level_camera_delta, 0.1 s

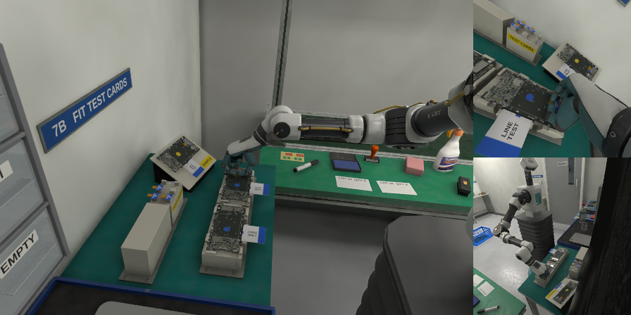R 18 547 805, -10 99 -14, -98 -8 16, 0, tips 17 35 106, 19 54 109, 7 44 69, -9 41 61, -21 40 55. Base. Camera 594, 2 51 86, 100 -4 0

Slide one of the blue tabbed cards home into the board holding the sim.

R500501498500500500501t500503499i500498498m500500501r500500500l500500500 B500500500
